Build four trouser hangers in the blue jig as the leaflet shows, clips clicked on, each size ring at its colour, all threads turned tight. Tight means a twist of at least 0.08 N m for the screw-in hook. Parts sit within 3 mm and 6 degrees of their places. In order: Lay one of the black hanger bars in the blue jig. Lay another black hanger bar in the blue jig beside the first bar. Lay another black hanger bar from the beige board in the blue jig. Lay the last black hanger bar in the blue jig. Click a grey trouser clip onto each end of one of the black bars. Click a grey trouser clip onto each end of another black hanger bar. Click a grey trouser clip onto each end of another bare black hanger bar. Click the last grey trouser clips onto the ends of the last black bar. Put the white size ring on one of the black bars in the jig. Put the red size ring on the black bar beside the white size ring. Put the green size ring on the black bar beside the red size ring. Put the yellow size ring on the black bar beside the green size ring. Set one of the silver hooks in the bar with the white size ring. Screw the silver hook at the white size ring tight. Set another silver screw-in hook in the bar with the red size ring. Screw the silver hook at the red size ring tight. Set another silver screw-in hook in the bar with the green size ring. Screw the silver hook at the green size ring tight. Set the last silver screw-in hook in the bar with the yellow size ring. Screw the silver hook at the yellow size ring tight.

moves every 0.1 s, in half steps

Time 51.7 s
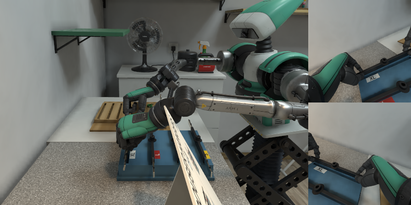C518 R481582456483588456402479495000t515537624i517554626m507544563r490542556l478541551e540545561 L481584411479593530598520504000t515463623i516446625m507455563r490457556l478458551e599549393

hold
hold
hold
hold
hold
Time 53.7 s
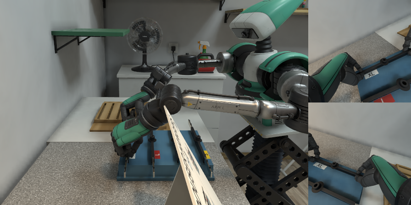C518 R481589457499589454400497496000t516537624i518555626m507544563r490543556l478541551e540549559 L481589411497596528600502503000t515464623i516445625m507455563r490457556l478458551e591549395

Rt499499500i499501500r500499500 Lt500501500i500499500
Rt499499500i499502500 Lt500502499i500498499
R500494500t500501500i500499500 L502496500t500499500i500501500
R500478500t500498500i500502500 L502480500t500502500i500498500
R501462506t500492500i499509499m500500503r500500503l500499501e497476504 L501462506t500508500i499491500m500502503r500502504l500501502
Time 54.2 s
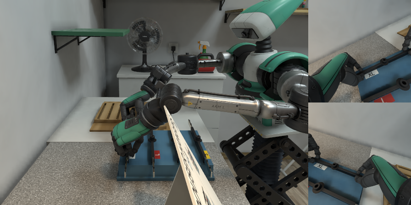C518 R481587456499589454400497496001t515535624i516557627m507544563r490542556l478541551e540548559 L481588411497596528600502503001t515465624i516443625m507455563r490457556l478458551e592549395

R504460535t500490500i499510499m500499504r500499504l501498505 L502458535498500500500t500508501i499490500m500501504l501502505
R505468570500502498500t500494500m500499508r499501505l500499504 L505466570496502499500t500505501m500501508r500502507l500501504
R507472597r500499505 L506470599494502499500m500499505e487484504
R506472611r500499505l500500502 L506472611492500499500m500500503r500500504l500500502
R507476615m499500502e507492615 L507476617492500499500m500500502r500500502
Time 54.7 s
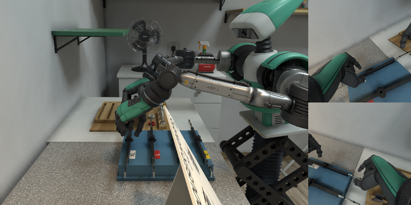C518 R482579474499589454400497497014t515527624i515567626m507543571r490540563l478540556e539545577 L482579429498597524600502502013t515473624i515433625m507456570r490459563l478460556e589546396

R507482617498498500500m499500502e516492615 L509482618494500499500r500500502l501500502
R509488618m500500502r500500501l500500502e524498612 L507488617494500499500m500500502r500500502
R509496620500500498500m500500502e530504603 L507494617494500499500m499500502l501500502
R507498617500500498500r500500501e538506601 L507496617494500499500m499500502
R507500617l501500501e544506593 L509498618494500499500m500500502
